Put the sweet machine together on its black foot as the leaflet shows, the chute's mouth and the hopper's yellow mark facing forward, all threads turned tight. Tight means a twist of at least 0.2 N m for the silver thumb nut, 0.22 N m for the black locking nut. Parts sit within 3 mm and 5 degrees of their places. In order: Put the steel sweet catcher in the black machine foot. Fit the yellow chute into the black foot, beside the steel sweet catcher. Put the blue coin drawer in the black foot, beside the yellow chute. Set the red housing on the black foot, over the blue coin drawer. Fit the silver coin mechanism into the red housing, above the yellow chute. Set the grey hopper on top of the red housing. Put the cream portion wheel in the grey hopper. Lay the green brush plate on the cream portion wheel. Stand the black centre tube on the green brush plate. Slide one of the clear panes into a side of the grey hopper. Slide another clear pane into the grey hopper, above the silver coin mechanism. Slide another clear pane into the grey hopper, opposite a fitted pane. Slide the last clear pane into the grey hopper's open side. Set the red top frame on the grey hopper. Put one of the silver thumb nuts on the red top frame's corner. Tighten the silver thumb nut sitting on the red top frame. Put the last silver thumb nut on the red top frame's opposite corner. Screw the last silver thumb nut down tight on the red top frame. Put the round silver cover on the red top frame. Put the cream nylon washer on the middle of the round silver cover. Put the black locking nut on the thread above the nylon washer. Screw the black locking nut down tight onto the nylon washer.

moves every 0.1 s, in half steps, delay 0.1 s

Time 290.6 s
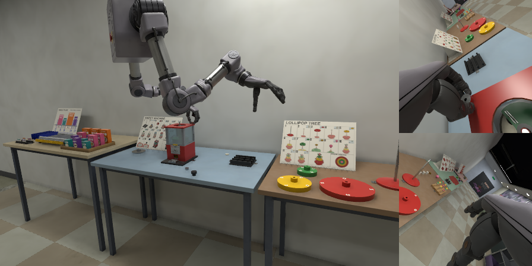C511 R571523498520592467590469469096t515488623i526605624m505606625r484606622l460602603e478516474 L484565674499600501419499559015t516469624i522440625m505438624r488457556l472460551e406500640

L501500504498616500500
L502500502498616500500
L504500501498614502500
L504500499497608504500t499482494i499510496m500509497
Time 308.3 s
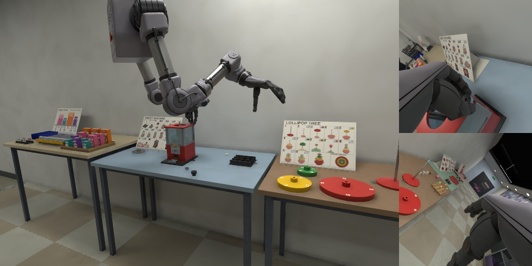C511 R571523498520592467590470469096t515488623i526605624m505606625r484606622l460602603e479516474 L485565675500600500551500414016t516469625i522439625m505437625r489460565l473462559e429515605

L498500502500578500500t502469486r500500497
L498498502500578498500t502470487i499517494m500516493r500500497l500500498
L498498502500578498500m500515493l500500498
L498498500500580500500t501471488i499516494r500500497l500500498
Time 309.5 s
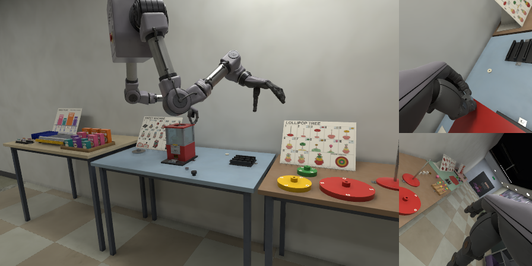C511 R571523498520592467590470469096t515488623i526605624m505606625r484606622l460602603e478516474 L484565674500600500413500450011t520467624i521442625m505438625r488458556l472461552e395511619

hold
Li500505498m500514494
hold
hold
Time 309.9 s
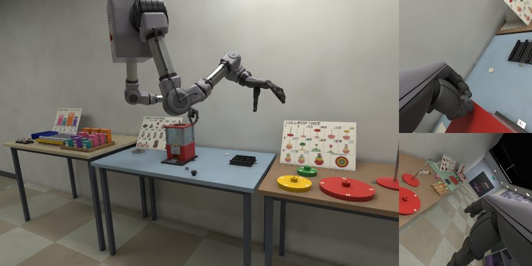C511 R572523498520592467590469469096t515488623i526605624m505606625r484606622l460602603e478516474 L485565673499600500418499442010t516466624i521444624m505436625r488457555l472460551e396511618

L494498511500514500500
L494496515500526498500
L494496515502520500500
L494498511502508500500
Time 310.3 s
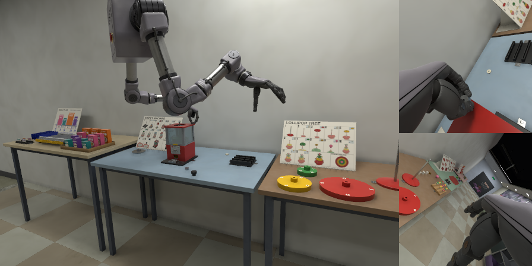C511 R571523498520592467590470469096t515488623i526605624m505606625r484606622l460602603e478516474 L485565674500600500412500452010t517466624i521443624m505437625r488457555l472460551e394509621

Lt495480492
hold
L497498510500502502500
L495498509500514502500
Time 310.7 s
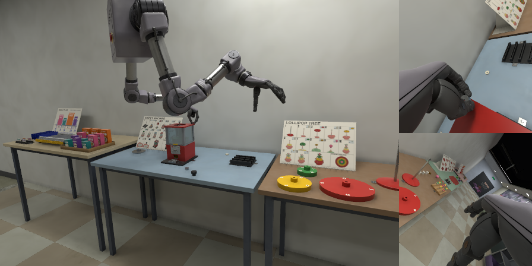C511 R572523498520592467590469469096t515488623i526605624m505606625r484606622l460602603e478516474 L485565674501600500412500453010t517466624i521443624m505437625r488457555l472460551e393509622

L495498509502526500500
L494498511502520500500
hold
Lt493480492i500507497m500515493
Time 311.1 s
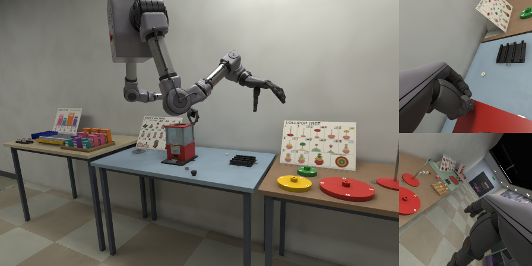C511 R571523498520592467590469469096t515488623i526605624m505606625r484606622l460602603e478516474 L484565674501600500407501464010t518465624i521443624m505437625r488457555l472460551e392507624

hold
L496498512502504502500
L496500512502514502500t492479491
L496498512502522500500
L494498511500518500500
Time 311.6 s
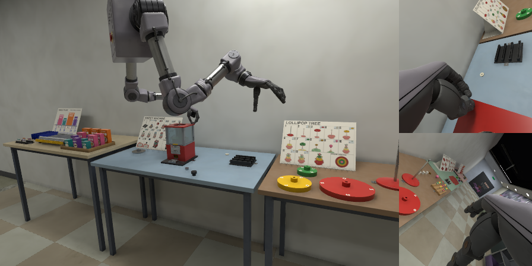C511 R572523498520592467590469469096t515488623i526605624m505606625r484606622l460602603e478516474 L484565674500600500404500472008t518464623i521445623m505437625r488457555l472460551e392506626

Lt500477490i499508497m500514494
hold
Lt499477490m500515494
Lt497481492m500514494
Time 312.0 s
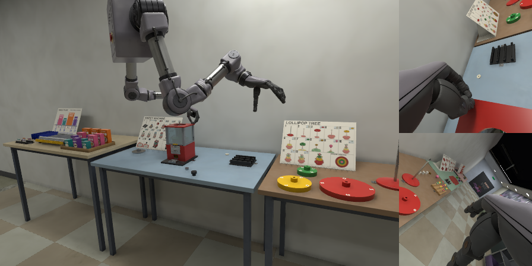C511 R572523498520592467590469469096t515488623i526605624m505606625r484606622l460602603e478516474 L484565674501600500403501476003t521460622i521446623m505437625r488457555l472460551e392506627

L499498504500500500500
hold
hold
hold
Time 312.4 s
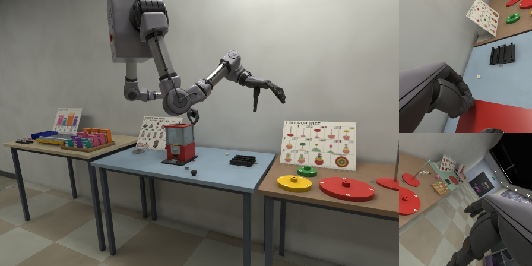C511 R571523498520592467590469469096t515488623i526605624m505606625r484606622l460602603e478516474 L484565674501600500403501476003t521460622i521447623m505437625r488457555l472460551e392506627

L500500502
hold
hold
hold
Lt498482492m500514494
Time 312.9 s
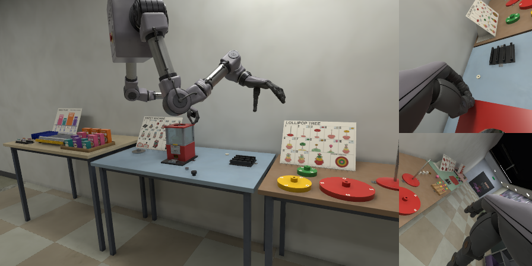C511 R571523498520592467590469469096t515488623i526605624m505606625r484606622l460602603e478516474 L484565673501600500403501476002t521460622i521447623m505437625r488457555l472460551e392506627

L497496510500498500500t498486494i500504498m500512495r500500501l500500501
L496496516502496502500t495499499i500495501m500504498r500501505l500501504
L496498516502492502500t494512502i501486502m500495500l501502507
L497498510500482502500t493516502i501486502m500493500r500503507l500501506
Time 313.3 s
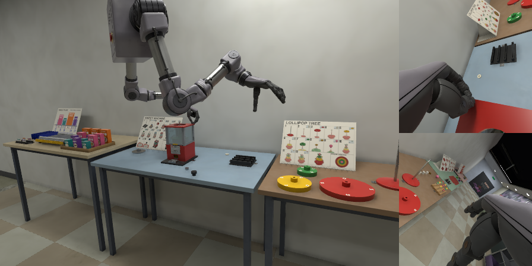C511 R572523498520592467590469469096t515488623i526605624m505606625r484606622l460602603e478516474 L484565674500600500404500472013t521465623i522438624m505435625r488459560l473462556e392506627

L497500510500448502500t492518502i501485502m500493500r500502507l500501505
L499500506500414500500t493513500i501494500r500501505
L504502499500398498500t498504500i500498500m500499500
L502500500502396500500t501499500
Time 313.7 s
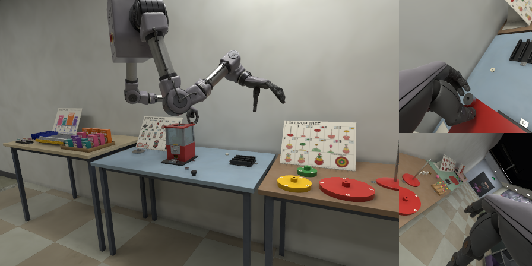C511 R571523498520592467590469469096t515488623i526605624m505606625r484606622l460602603e478516474 L484565675500600499431500428035t513480624i523429625m505429625r489460566l473462559e397513615

L502498502502396500500t502497500
L502500500502400500500
L502500500502434500500
hold
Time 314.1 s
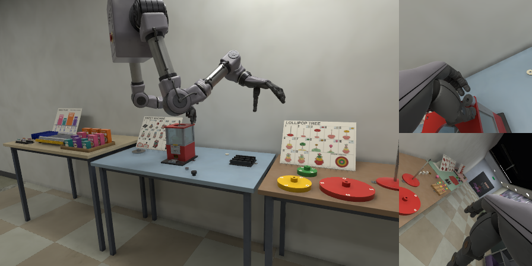C511 R572523498520592467590469469096t515488623i526605624m505606625r484606622l460602603e478516474 L484565676501600500487500401032t515477624i523430625m505430625r489460566l473462559e412517606

hold
hold
Lt500499500i500502500m500502500
L500500500500504500500t500496500i500505500m500505500
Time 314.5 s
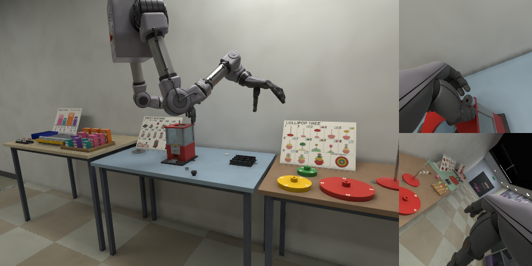C511 R571523498520592467590470469096t515488623i526605624m505606625r484606622l460602603e478516474 L484565676500600500489500401031t515477624i522431625m505431625r489460566l473462559e413517606

L500500500500510500500t500492500i499508500m500508500
L500500500500518500500t500490500i499510500m500510500
L500500500500530500500t500501500i500505500m500505500
L500500500500538500500t500499500i500503500m500502500
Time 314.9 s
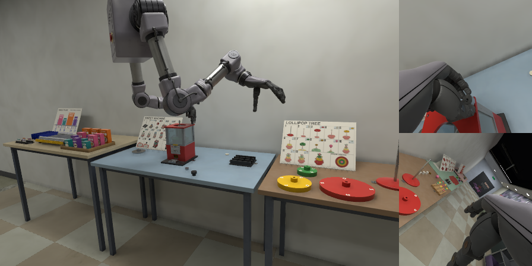C511 R571523498520592467590470469096t515488623i526605624m505606625r484606622l460602603e478516474 L484565676500600500476500403019t515473625i522438626m505439626r489460566l473462559e409517607

L498500500500544500500t501487496i500505498m500504497r500500499l500500499
L500500500500544500500t502474491i499510496m500509495r500500497l500500497
L500500500500544500500t503467486i499515494m500514493
L500498502500544500500t502469487m500513494r500500497
